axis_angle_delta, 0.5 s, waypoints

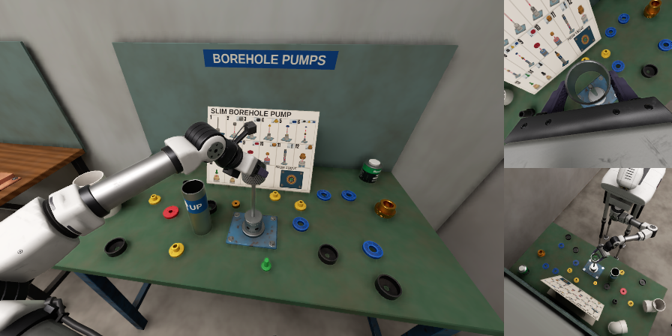R 724 45 305, 60 -39 -70, -55 -84 0, 75. Base. Head 5 36. Camera 257 8 648, 80 7 -59, 9 -100 0

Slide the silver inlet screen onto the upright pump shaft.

position: 0.0 0.0 -19.1; rotation: 0.06 0.12 0.99 0.5; gripper: 6.7
base: 0.0 0.0 0.0
